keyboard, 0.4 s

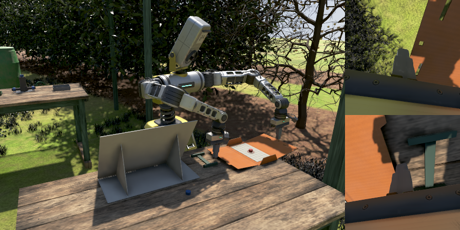R 224 618 1211, -5 100 -3, -87 -5 -50, 0. L 636 615 1445, 5 100 3, -87 5 -49, 0. Base. Camera 647, 0 32 95, 100 -1 0

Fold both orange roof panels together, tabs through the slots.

R> d1 f9 L> a2 f7
